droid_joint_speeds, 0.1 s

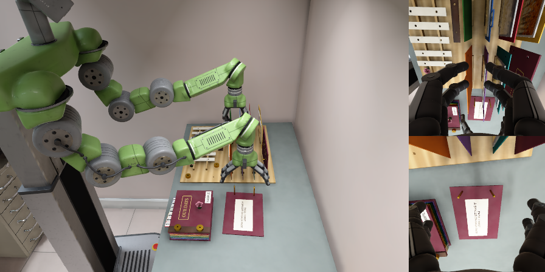R joints -18 26 44 30 44 -126 73, 609 -31 104, 0 0 -100, 98 -20 0, 126, tips 18 -88 137, 18 88 138, -18 88 138, -18 -87 138. L joints 4 21 70 17 128 138 -65, 611 240 198, 0 0 -100, 99 -14 0, 27, tips 18 21 147, 18 -22 146, -18 -22 146, -18 22 147. Torso joints 683. Base. Camera 465 -847 904, 0 82 -57, 100 -5 -7

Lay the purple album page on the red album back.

[0.00, 0.00, 0.00, 0.00, 0.00, 0.00, 0.00, 0.00, 0.000, 0.000, 0.000, 0.000, 0.000, 0.000, 0.000, 0.000, 0.000, 0.000, 0.000, 0.000, -0.02, 0.22, -0.37, 0.05, 0.12, -0.18, 0.14, 0.87, 0.000, -0.010, 0.000, 0.000, 0.010, 0.000, 0.000, 0.010, 0.000, 0.000, -0.011, 0.000, 0.000, 0.000, 0.000, 0.00]
